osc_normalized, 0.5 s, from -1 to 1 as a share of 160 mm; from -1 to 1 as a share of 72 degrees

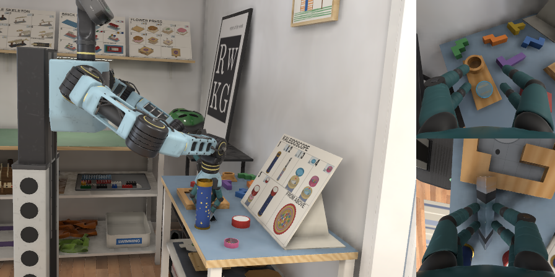R 467 -142 28, -5 16 -99, 95 31 0, 20, tips 19 -17 132, 19 19 132, -19 18 132, -19 -18 132. L 547 314 80, 75 -30 -59, -37 -93 0, 54, tips 19 35 131, 19 -35 131, -19 -35 131, -19 35 131. Camera 280 -1559 501, 13 98 -17, 99 -12 5

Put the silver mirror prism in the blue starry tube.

[0.000, 0.000, 0.000, 0.000, 0.000, 0.000, 0.96, 0.000, 0.014, -0.005, 0.000, -0.028, -0.005, 0.000, -0.027, -0.011, 0.000, 0.026, -0.011, 0.000, 0.000, 0.000, 0.000, 0.000, 0.000, 0.04, 0.000, 0.000, 0.000, 0.000, 0.000, 0.000, 0.000, 0.000, 0.000, 0.000, 0.000, 0.000]
